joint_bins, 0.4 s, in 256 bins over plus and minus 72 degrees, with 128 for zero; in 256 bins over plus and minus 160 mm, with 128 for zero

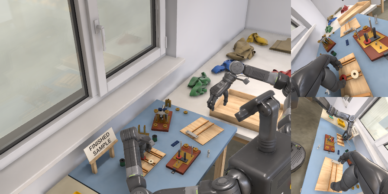R joints 125 66 -100 99 128 -75 -42, 449 -266 190, 0 0 -100, 26 96 0, 69, tips 15 5 125, 24 88 125, 6 89 125, -10 40 66, -22 39 59. L joints 71 38 -47 84 86 -80 -32, 564 161 51, 1 -3 -100, -37 93 -3, 37, tips 15 -21 124, 24 -73 125, 7 -72 125, -10 -40 66, -21 -39 60. Torso joints 217. Base. Camera -361 931 1167, 64 -54 -54, -67 -75 -4

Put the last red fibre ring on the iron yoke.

128 128 128 128 128 128 128 184 128 128 128 128 128 128 128 128 128 128 128 128 128 128 128 129 126 128 120 131 125 118 98 128 128 128 128 128 128 128 128 128 128 128 128 128 128 128 128 128 128 128
